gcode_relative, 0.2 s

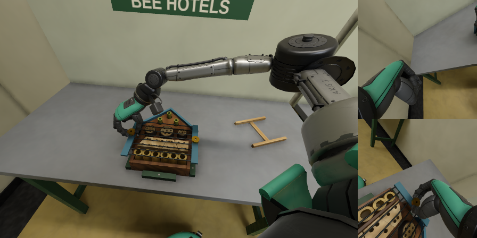R 486 -66 117, 4 0 -100, 24 97 1, 19, tips 14 30 124, 24 62 125, 6 65 125, -10 43 56, -22 42 51. L 409 337 272, 0 0 -100, -99 16 0, 0, tips 22 -44 80, 17 -48 125, 6 -43 74, -10 -41 66, -22 -39 60. Base. Head -28 39. Camera 117 -40 510, 62 -37 -69, -47 -88 5

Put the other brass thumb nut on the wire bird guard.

T1 G91 G1 X0.4 Y-0.1 Z-2.3 A0.0 B0.0 C0.0 S3.7
T1 M100 (thumb) 0.5 2.1 -1.0
T1 M100 (index) -0.5 -1.6 0.0
T1 M100 (middle) 0.1 -1.0 -0.5
